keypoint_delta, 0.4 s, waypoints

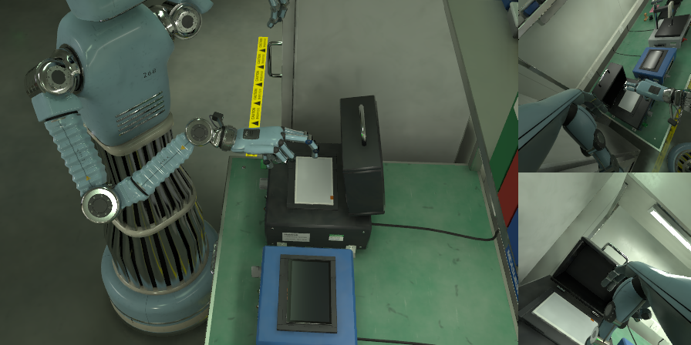R 59 1100 1024, 43 90 -3, 90 -43 -7, 108, tips 16 26 127, 25 151 128, 7 151 127, -9 63 70, -21 61 59. L -36 784 1227, -37 91 20, -79 -42 44, 108, tips 16 -23 126, 25 -155 127, 6 -155 127, -11 -156 122, -28 -156 103. Camera 2115, -2 75 66, 100 2 0

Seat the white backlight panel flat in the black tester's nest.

R456446471479497501480522503t500499499i500500500m500500500r500500502l500500503 L500500500500500499500500499m500500500r500500500
